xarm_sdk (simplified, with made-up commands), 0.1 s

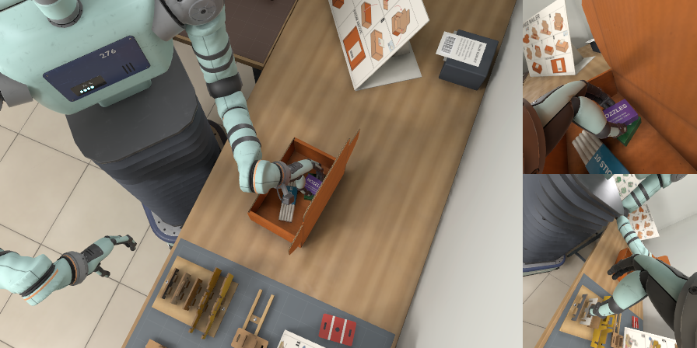R 409 -154 197, 17 9 -98, -48 88 0, 63, tips 13 2 105, 17 77 106, 3 77 106. L 401 334 35, 40 25 -88, 46 -89 -4, 35, tips 13 -13 104, 17 -61 105, 4 -61 105. Base. Camera 746 143 1212, -34 6 -94, 42 90 -9
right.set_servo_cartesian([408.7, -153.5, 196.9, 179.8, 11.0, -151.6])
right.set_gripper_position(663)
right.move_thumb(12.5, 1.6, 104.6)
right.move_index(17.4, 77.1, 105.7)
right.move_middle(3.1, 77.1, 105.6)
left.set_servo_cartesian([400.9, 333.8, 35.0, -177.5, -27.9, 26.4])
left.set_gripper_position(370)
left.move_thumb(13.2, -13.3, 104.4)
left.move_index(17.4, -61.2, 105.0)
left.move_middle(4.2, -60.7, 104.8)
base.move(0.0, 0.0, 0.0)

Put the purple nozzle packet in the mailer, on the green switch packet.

right.set_servo_cartesian([408.7, -153.1, 197.0, 179.9, 11.0, -151.6])
right.set_gripper_position(665)
right.move_thumb(12.4, 1.9, 104.7)
right.move_index(17.4, 76.6, 105.6)
right.move_middle(3.1, 76.8, 105.6)
left.set_servo_cartesian([400.7, 334.3, 35.7, -177.5, -27.8, 26.5])
left.set_gripper_position(378)
left.move_thumb(13.2, -12.3, 104.4)
left.move_index(17.7, -62.2, 105.0)
left.move_middle(4.2, -61.7, 104.8)
base.move(0.1, 0.1, 0.0)
